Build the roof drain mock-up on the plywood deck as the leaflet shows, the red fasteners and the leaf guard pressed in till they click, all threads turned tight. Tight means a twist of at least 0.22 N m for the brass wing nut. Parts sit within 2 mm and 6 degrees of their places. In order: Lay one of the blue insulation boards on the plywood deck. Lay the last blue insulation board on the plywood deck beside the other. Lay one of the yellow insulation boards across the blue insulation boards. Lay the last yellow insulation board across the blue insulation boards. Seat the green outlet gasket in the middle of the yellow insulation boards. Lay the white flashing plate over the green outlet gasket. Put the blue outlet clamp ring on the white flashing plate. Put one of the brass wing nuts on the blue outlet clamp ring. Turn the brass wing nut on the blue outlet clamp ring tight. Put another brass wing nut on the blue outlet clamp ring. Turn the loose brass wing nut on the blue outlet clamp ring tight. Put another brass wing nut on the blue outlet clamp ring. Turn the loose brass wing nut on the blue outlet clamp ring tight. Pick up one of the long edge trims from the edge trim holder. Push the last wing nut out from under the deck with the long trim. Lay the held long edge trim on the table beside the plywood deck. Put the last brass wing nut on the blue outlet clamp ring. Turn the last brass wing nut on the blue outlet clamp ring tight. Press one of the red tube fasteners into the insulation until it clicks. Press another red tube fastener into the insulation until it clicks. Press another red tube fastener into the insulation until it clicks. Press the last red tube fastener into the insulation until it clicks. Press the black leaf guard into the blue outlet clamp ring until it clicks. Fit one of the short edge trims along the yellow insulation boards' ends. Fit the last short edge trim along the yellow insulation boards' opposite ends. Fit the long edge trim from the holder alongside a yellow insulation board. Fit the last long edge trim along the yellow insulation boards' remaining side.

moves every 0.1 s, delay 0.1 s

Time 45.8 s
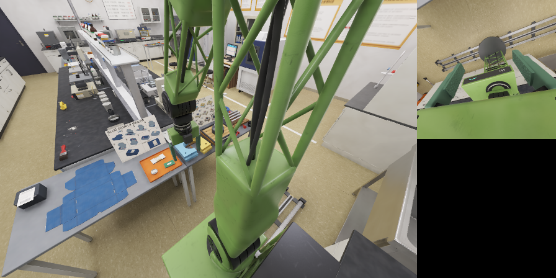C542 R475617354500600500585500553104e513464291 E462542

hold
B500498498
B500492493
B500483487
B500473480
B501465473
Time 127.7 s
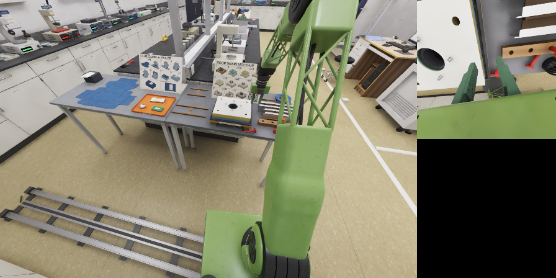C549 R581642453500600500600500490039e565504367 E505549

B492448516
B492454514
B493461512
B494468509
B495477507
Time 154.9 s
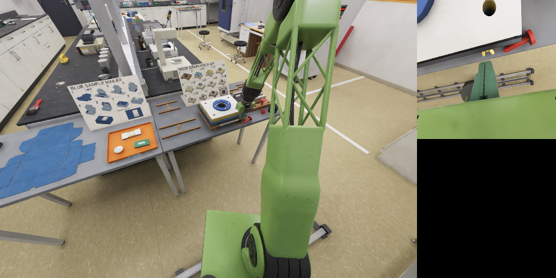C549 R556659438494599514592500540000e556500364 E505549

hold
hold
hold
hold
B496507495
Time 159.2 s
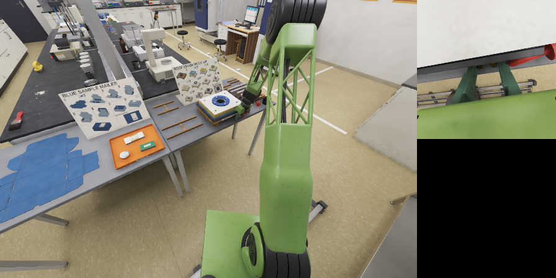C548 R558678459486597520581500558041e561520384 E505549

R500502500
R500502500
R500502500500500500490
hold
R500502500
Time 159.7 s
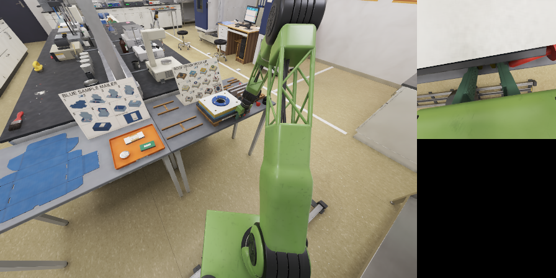C548 R558678459486597520581500558034e561520384 E505549

hold
hold
R500502500500500500494
hold
hold
R502491498
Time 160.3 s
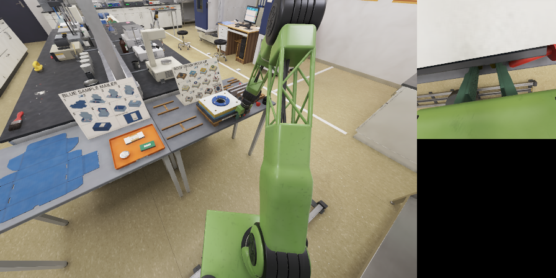C548 R558678459485597520581500558034e562520384 E505549

R503479496
R503467495500502500500
R505464497500504500500
R521469500500507500500
R537478506499509500500
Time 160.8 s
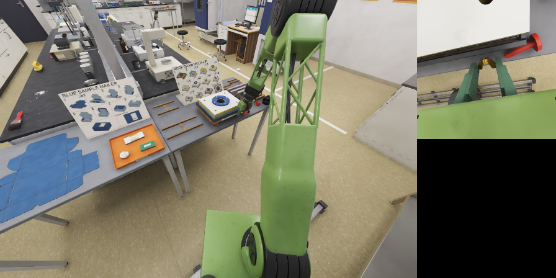C548 R561664458486597521584500555034e563510375 E505549

R544489521499511500500
R540496536500512500500
R527501551500512499500
R513504558501512499500
R504515547501511499500
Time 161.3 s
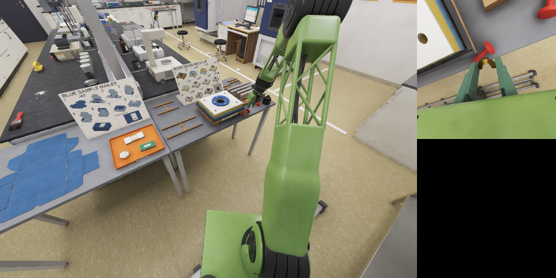C548 R580660475491597522593501536034e571519382 E505549

R502527530501509500500
R500532515501507500500
R499530505501505500500
R499523500501503500500
R500517500
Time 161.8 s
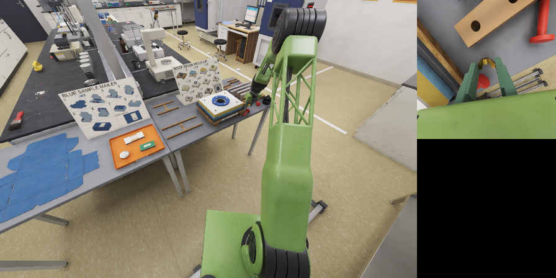C548 R581674487494597524597500523034e571531392 E505549

R500511500
R500507500
hold
R499500500500500500510
R499501500500500500507
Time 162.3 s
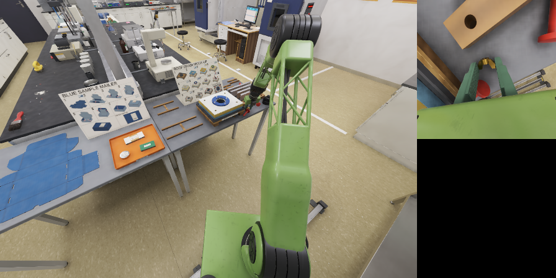C548 R581678487494597524598500522034e572532393 E505549

R500501500
hold
hold
hold
R501491498
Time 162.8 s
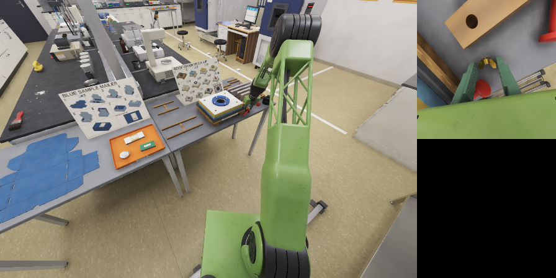C548 R580678487494597524598500522040e572532393 E505549

R502482496500500500504
R501478497503500501500
R500483501505500501500
R500490502
hold
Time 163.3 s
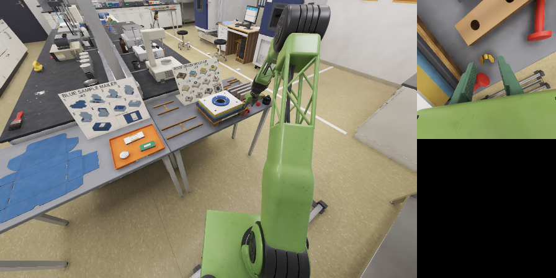C548 R581669486494596529598500522044e572526388 E505549

hold
hold
hold
hold
hold
R499508502
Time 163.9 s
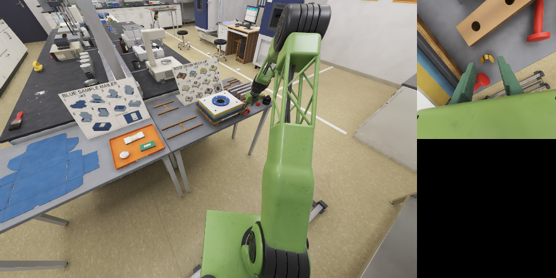C548 R581669486494596528598500522044e572526388 E505549

R498516505
R498518506500501500500
R499513504
R500508502
R500506501
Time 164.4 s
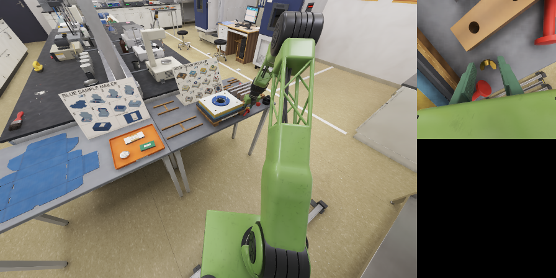C549 R580677488494596528598500521044e572531392 E505549

R500503501
R500502500
R500503500
R500503500
hold
R500503500500500500490
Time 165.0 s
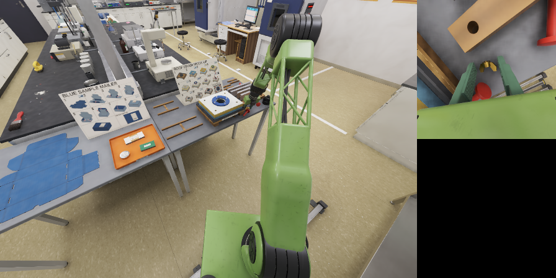C548 R580678488494596529598500521044e572532393 E505549

R500503500500500500490
R500503500500500500490
R500502500500500500494
hold
hold
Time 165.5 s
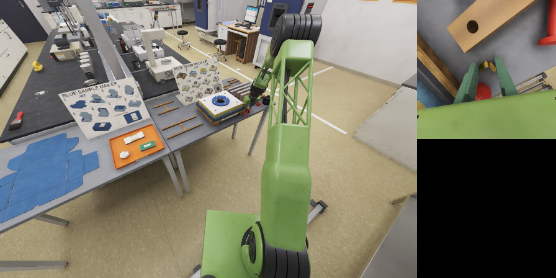C548 R580678488494596529598500521034e572532393 E505549

R500502500500500500495
hold
hold
R500491500
R500480500499500501500
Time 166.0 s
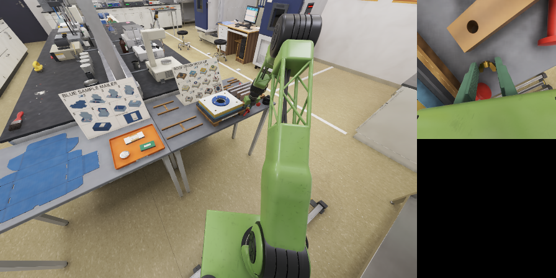C549 R580677488494596529598500521034e572531392 E505549

R499469499496503504500
R498466498492507509500
R496463496487512514500
R495461495483515518500
R491462495479516520500
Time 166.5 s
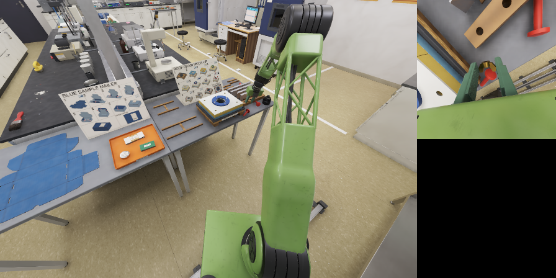C548 R578658487479597514598521503034e575526388 E505549

R485464495476517520500
R477470496474517519500
R467476496471518519500
R457482497468518519500
R449489498466517517500
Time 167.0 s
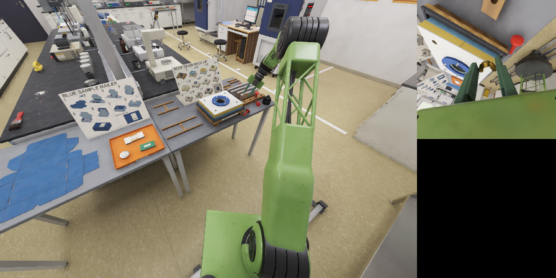C548 R564643485446582481579542455034e578538396 E505549

R445493498465515516500
R443494498463513515500
R447495499463511513500
R455498499466509511500
R467501499471507509500
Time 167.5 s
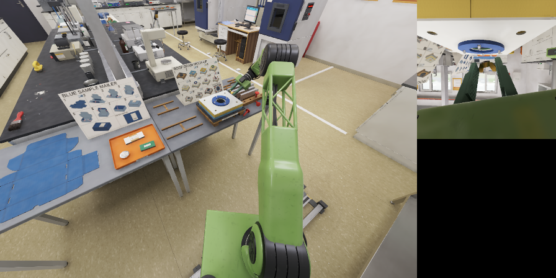C549 R536639484423545454557515419034e571560410 E505549

R482507500478504506500
R493510500485502504500
R499507499
hold
R499500500500500500500
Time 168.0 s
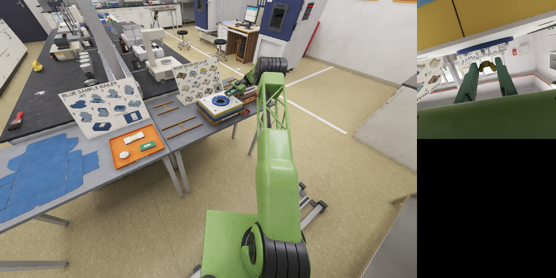C548 R532642484419528449553500415034e570570415 E505549

hold
hold
hold
hold
R500506499501500500500
R499511498503499501500
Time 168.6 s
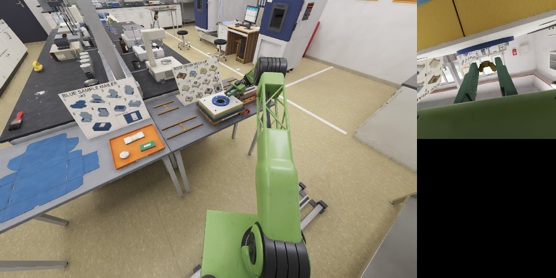C549 R531643484419529449553500415034e570570415 E505549

R499510499
R500506500
R500504500
R500504500
R500503500
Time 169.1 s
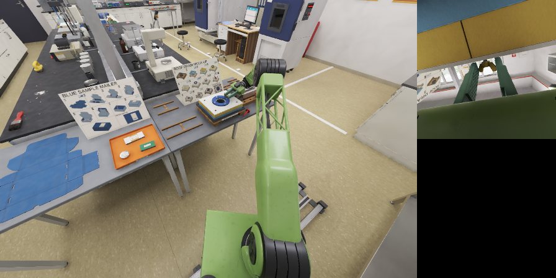C549 R531647483419529449554502416034e570572415 E505549

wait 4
R500501500
R500500500500500499510
hold
hold
hold
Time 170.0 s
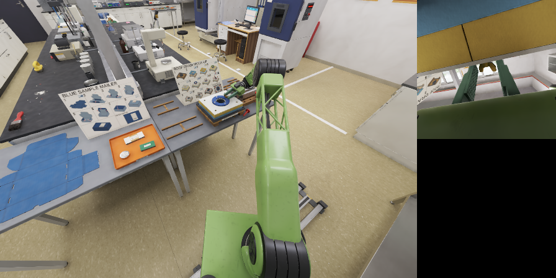C548 R531647483419529449554502416043e570572415 E505549

R501499500
R507494504501500498500
R511491508502501493460
R508496507506503480460
R503503505510506466460
